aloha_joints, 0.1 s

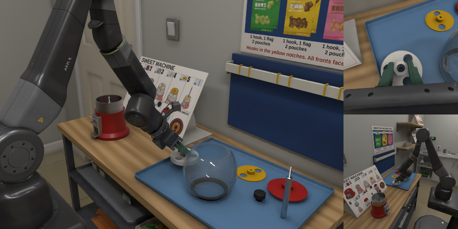R joints -6 42 104 66 -16 132, 570 -29 61, 65 -19 -74, -28 -96 0, 29. Torso joints 455. Base. Camera -74 -699 560, 61 70 -37, 75 -66 0
[-0.107, 0.741, 1.812, 1.146, -0.283, 2.306, 0.26, 0.455, 0.000, 0.000, 0.000]

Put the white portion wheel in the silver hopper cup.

[-0.111, 0.624, 1.827, 1.527, -0.264, 1.921, 0.00, 0.455, 0.000, 0.000, 0.000]
